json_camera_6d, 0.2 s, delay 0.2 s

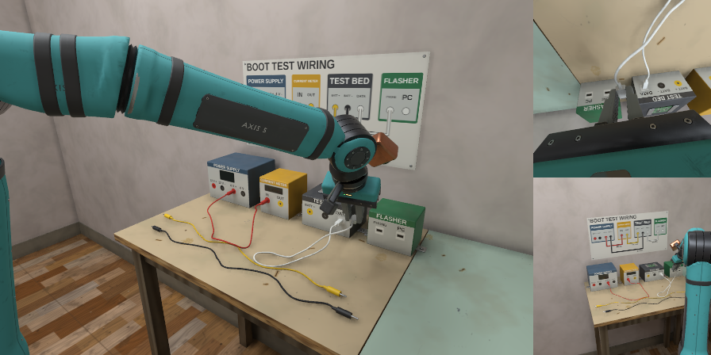R 201 89 732, 25 67 70, -88 -14 46, 15. Camera 439, -3 -95 -33
{"arm": {"position": [0.201, 0.089, 0.732], "rotation": [-0.407, 0.726, -0.555, -0.878, -0.143, 0.457], "gripper": 0.015}}

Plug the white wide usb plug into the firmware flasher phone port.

{"arm": {"position": [0.257, 0.128, 0.755], "rotation": [-0.507, 0.704, -0.497, -0.803, -0.176, 0.570], "gripper": 0.000}}
